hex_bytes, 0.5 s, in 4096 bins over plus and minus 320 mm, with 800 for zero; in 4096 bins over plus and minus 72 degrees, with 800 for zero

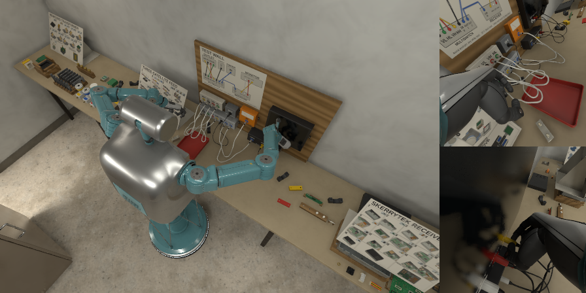R 380 1256 825, 6 86 50, 80 26 -54, 0, tips 17 36 105, 19 56 108, 7 45 63. L -253 1234 990, 10 96 -24, -91 -1 -41, 10, tips 17 -29 107, 18 -65 108, 6 -43 74. Base. Camera 1418, 0 84 54, 100 -1 0

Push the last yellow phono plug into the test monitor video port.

81E7F38068037FE7FAFE6800800800800800800800800800800800800800800800E53800800800800800800800800800800800800
